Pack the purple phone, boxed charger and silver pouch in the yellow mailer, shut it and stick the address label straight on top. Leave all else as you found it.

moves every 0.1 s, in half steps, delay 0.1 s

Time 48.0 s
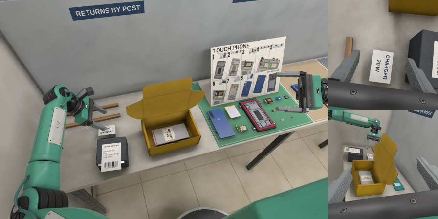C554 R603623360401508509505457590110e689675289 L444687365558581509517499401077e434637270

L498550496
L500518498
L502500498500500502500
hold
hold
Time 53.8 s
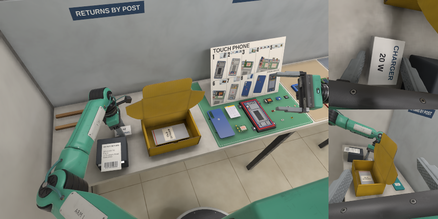C554 R603623360401507509505457590110e689675289 L462703363530594482520475405059e441641281

hold
L502498498500500500497
hold
L502498498500500500497
L500498498
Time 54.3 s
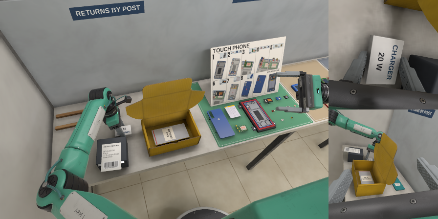C554 R603623360401507509505457590110e689675289 L462703363531593482520475405053e441641281

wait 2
L500468500
L498436502502498502500
L496412502504498502500
L496400502504498500500
L496390504504498500500
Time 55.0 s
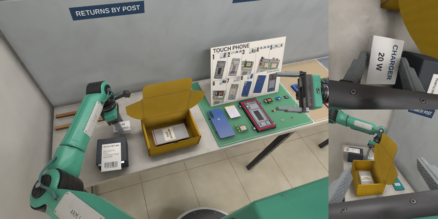C554 R603623360401507509505457590110e689675289 L461688364530594484521477405053e437635280

L498392502504498502500
L504392502504498502500e483456506
L512392497506498501500e480448504
L521394492506498501500e478442500
L533400486508498501500e480444498
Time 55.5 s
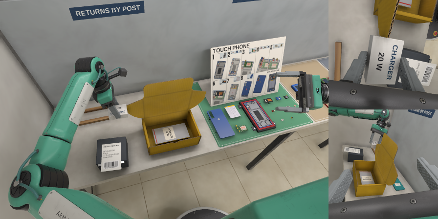C554 R602623360401507509505457590110e689675289 L463656364529595490524483404053e431621280

L552414480508496501500e487466495
L571432472508496501500e494482497
L587464466508496503500
L594492463508496503500
L595522467506498501500
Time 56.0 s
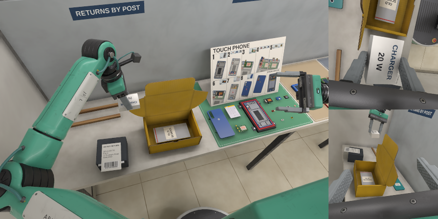C554 R603623360401507509505457590110e689675289 L480642357526596499527491404053e429617278

L595540471504498500500
L590554478
L585562484
L580570491
L571574502
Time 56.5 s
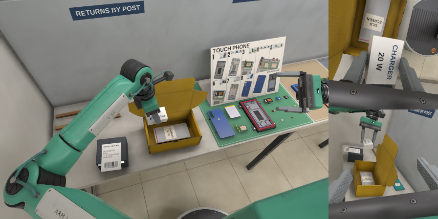C554 R603623360401507509505457590110e689675289 L505656351526597501528494404053e435627282

L560576517
L546572531
L528560537
L510540533
L500518520
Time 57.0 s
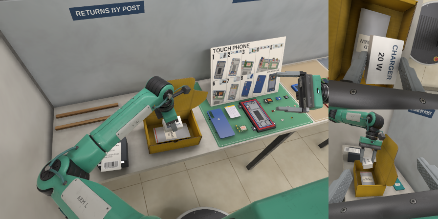C554 R603623360401507509505457590110e689675289 L518675359526596501528493404053e444635289

hold
L500498496
hold
hold
hold
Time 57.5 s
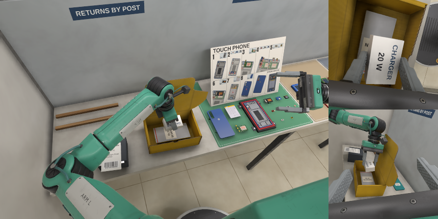C554 R603623360401507509505457590110e689675289 L518676360526596501528493404053e444636290

Le510518499
Le527548493
L502498500e541568489
Le549572490
Le553570490
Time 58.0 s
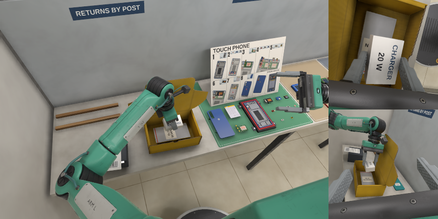C554 R603623360401507509505457590110e689675289 L518676360527596501528493404053e452649287

Le559568491
Le566564493
Le570560494
Le572554496
Le552536498
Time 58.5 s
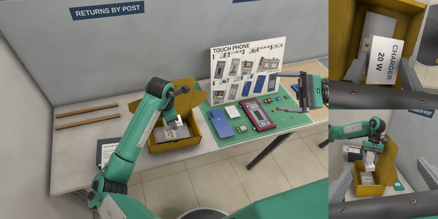C554 R603623360401507509505457590110e689675289 L518676360527596501528493404053e470666285

L500498498
hold
hold
hold
L503516508500508500500e491492505
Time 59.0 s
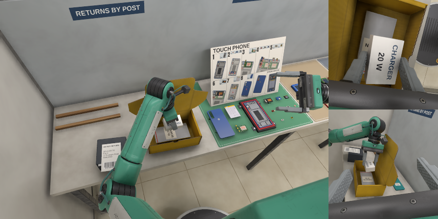C554 R603623360401507509505457590110e689675289 L518676360526596501528493404053e472668285

L506538517500512500500e479482508
L504556516500508500500e468480500
L503566506e463482490
L500564498e468486487
L498550496
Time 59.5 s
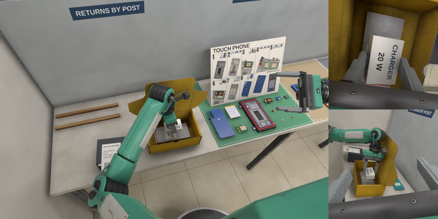C554 R603623360401507509505457590110e689675289 L519692363526597499522493403053e464663284

L500526496
L500508498
hold
hold
L500498498
L500502498
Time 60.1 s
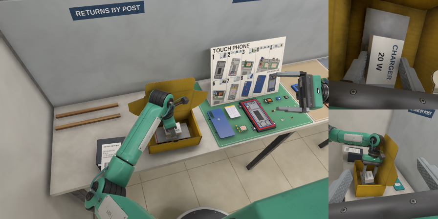C554 R603623360401507509505457590110e689675289 L519696363526596499522493403053e464663283

L500506498
L500508498
L500510496
L500510496
L500498498
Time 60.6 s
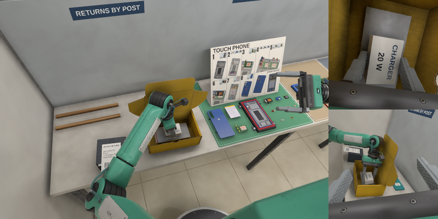C554 R603623360401507509505457590110e689675289 L519698363526596500522493403053e464664282

hold
hold
hold
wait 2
R477498507495498494460 L498496496502500500509
R452500519490496487460 L498490496
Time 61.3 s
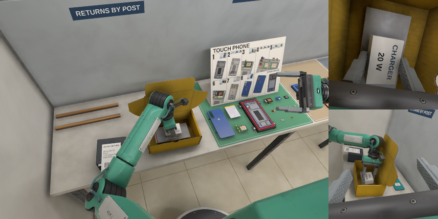C554 R602623360401508509504457590110e689675291 L519698363526596500522493403053e464664282

R431504530483494478460 L498472498
R419510535479494472460 L500452498
R414516538479494470469e467460622 L500438496
R412518538478492468500e445462619 L499436494e474464521
R412520538478492468500e432462612 L496454484500500496500e468468506
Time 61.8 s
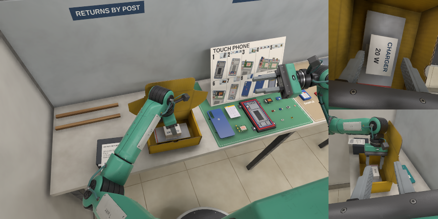C554 R582626370405531499491474596035e684665322 L519687363526596500522494403062e460659286

R410524538480492468500 L493470473501500490468
R409526536483492470500 L503478453506500479500
R411522536483494474500 L513474440511500471500
R413520534488496479500 L521478439514500466500
R419518531492498485500 L522488449514500466500
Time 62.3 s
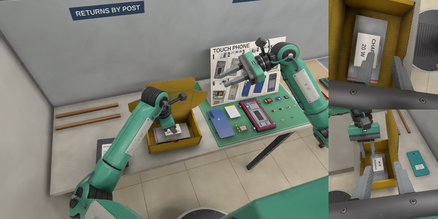C554 R558633381417554484479497598035e662655345 L520678352542590506522496402030e453661271

R432514526 L510506463513500470500
R450508520500500498500 L495518476511498477500
R473502509 L494514487507498487500e501514460
R492498501 L499504494502500496500
hold
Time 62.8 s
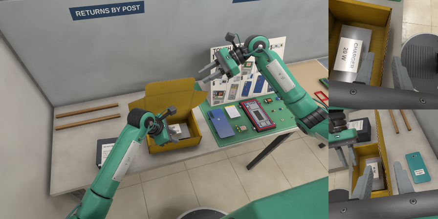C554 R544636387420558482478500598035e652652350 L521680345560579514522501402030e452665257

hold
hold
hold
R502496498
R504496498 L502500498
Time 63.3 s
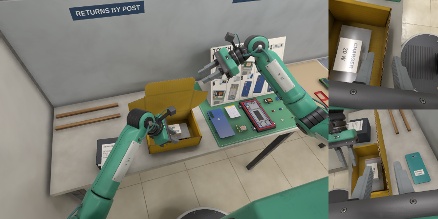C554 R544636387420558482478500598035e652652350 L521680345560579514522500402030e452665257

hold
hold
hold
R485506492500500500497 L502524498
R468516485e471512495 L502548498
R458522483500500500497 L502554498
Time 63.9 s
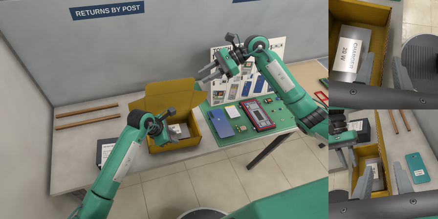C554 R542637386420558482478500598032e649653349 L521685345560579514522500402030e453666255

R454522483 L502550498500500500497
R460518486 L502530496
R468516487500500500497 L502508498500500500497
R483508492
R496500496500500502497 L502496498500500500497
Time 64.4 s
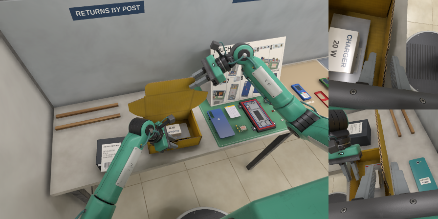C554 R531643383420558482478501598026e643655348 L521693345560579513522500402024e454668253

hold
R504498498500500500497 L502498498500500500497
hold
R502498498500500500497 L502498500502500500497
hold
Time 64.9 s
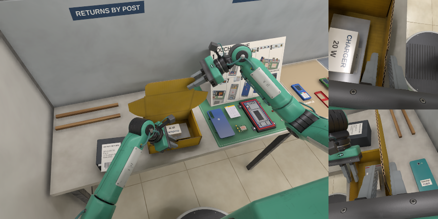C554 R531643383420557482478501598017e643656348 L521693345561578513522500402015e454668253

R502498498500500500497 L500498498500500500497
hold
R502498498500500500497 L502498498500500502497
hold
R502498498502500500497 L502498500500500500497
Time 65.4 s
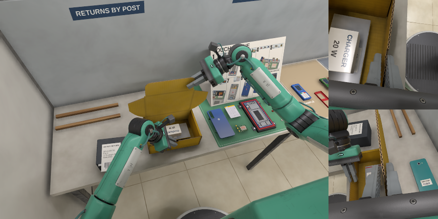C554 R531643383420557482478501598011e643656348 L521693345560579514522501402008e454668253

hold
R502498500500500500497
hold
R502498498 L502498498500500500497
hold
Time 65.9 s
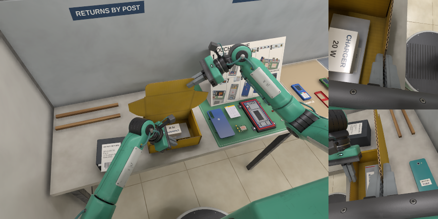C554 R531643383420558482478500598003e643655348 L521693345560579513522500402003e454668253

R502498498502500502500
R502500496517500504500 L502498498500500500507
R503500494533500508500
R503502492544500511500
R503504494552500512500e527528473
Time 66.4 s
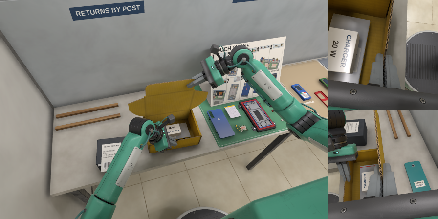C554 R531643382418556494478478595003e647658346 L521693345560579513522500402003e454668253

R504508496556500514500
R502510496558502514500
R502512496558500516500
R502514496558500516500
R502516498558500514507
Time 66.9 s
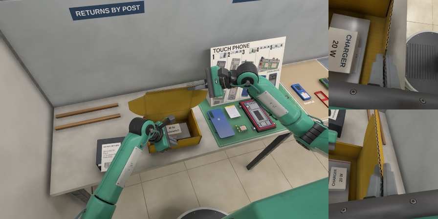C554 R531646380411541521484430570003e656665337 L521693345560579513522500402003e454668253

R502518500558500514500
R500520502556500514500
R500522504556500514500
R500522504556500512500
R500524504554500512500
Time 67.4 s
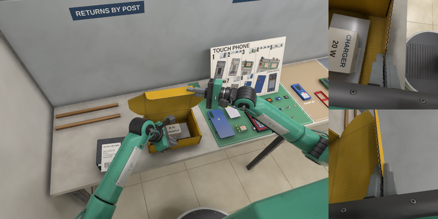C554 R531649381408516536494404527003e663671326 L521693345560579513522500402003e454668253

R501524506554500512500
R499524510554500512500e510498497
R499522510543500509500
R501518510531502507500
R501514506516502502500
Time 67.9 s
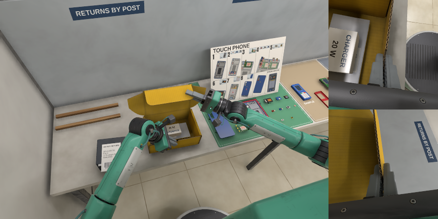C554 R530654383408486536506403477003e666670327 L521693345560579514522500402003e454668253

R502508502502502498510
R503500494481500494500
R505488489465500492512 L500498498500500500527
R506482481454500489500
R507478477448500488515 L502494498
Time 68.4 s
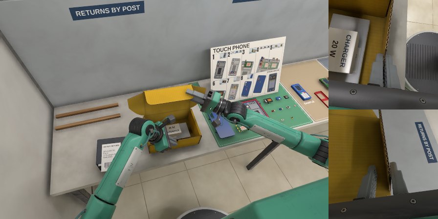C554 R531654382407496538501400492025e664674322 L521693345560579514522500402017e454668253

R518478478448502488500 L502474500
R530478479453502489500 L500450500
R553478484461500492500 L500442500e494490519
R571478488469500493500 L498448498500500500535e496492517
R571478490475500495500 L480464502500498500500
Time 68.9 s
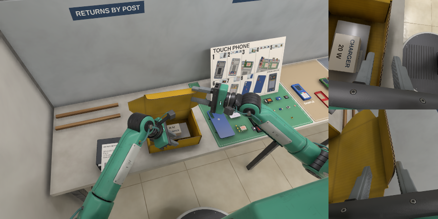C554 R540648377408520535492407535040e666676318 L521683345560579514522500402030e452666256

R558484494479500494525 L456482507500494500500
R543498505477506489500 L429492512498492500500
R536512520472514483500 L407492514498490500500
R539524528466518482500 L399488515498490500500
R546530533460520480500 L395484518498490500500e475474491
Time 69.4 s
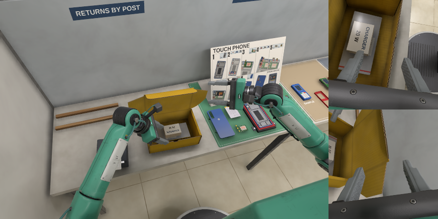C554 R555649380415541534487422562065e672671321 L500678349559579517529499404065e444659253

R544530531457522479500 L399478517496488500500
R535528526456522481500 L402472519496486500500
R522526520456522483500 L406466527498486500500
R516524516454522485500 L411462534496484500500
R510524513452522487500e459494531 L425458551496482500500
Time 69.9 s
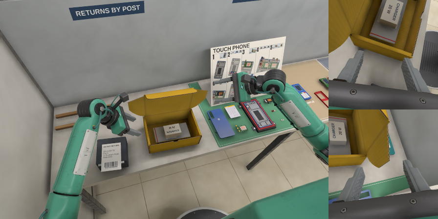C554 R564657387431568526493458590065e668667329 L473670356557579522542495409065e438651254

R503524512453520489500e455496527 L447460562494482501500
R497524510455520491500e455494527 L475470561496484500500
R495522511455522493500e456494523 L494480551498486500500
R492520505459518495500 L501492528498492500500
R492516501468514498500
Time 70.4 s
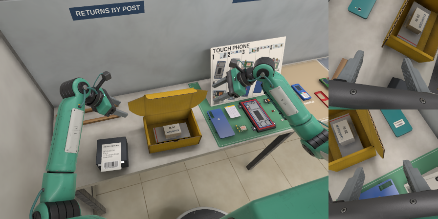C554 R563663390440579507508497600065e657666335 L465664370554580526553492416065e439647267

R496508500484508498500
hold
R502500498
hold
hold
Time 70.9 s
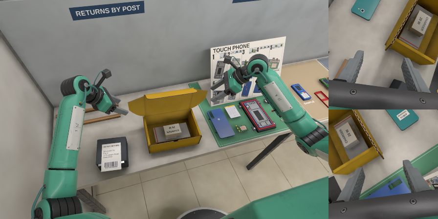C554 R562665390441581501513508599065e655666336 L465664370554580526553492416065e439647267

hold
R484508498502500502475 L519510504502500502475
R465520496504500502500 L535522508506500501500
R457526495506500501500 L544528511506500501500
R459526495506502501469 L541526509506498501469
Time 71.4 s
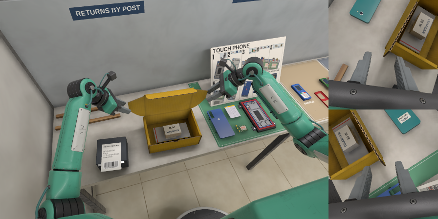C554 R555669390440580503513505599040e652667335 L471668372553580529553495416040e441650267

R474516487504506502500e480516484 L534516496504492502500
R489506475502514502500 L524506483502486502500e507518477
R493500471502526500500 L522502477500474500500e506520467
R495500470502538500500 L520500478500462500500e503520459
R495498472500544500500 L520498480500456502497
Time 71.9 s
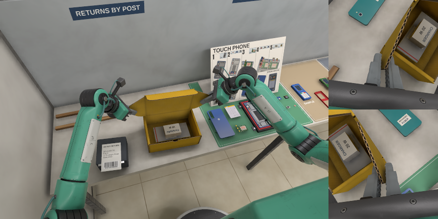C554 R551672384442580517532503595009e649673329 L477671369545580540569497428008e442655259

R493498473500546500500 L522498479500454502500
R491498475500546500497 L520498482500454500504
R489496477500546498500e468514481 L521498486498456498500
R490496481500542498504e480502500 L521498490498460498500
R492496485500534500500e491494511 L519498490500468500500
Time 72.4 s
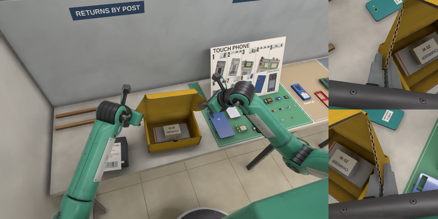C554 R548671378457581541570501571006e642677323 L483671365523580555594498465005e445660252

R497496490500518502500e497494508 L513496492500482500500
R500498496500502502525e505494509 L504496498500498500525
R504498504500484500500e536478532 L496498502500518500500
R511498509500466500540e557466542 L491500505500534500540
R513498511500460504539e557472528 L489498505504540498540
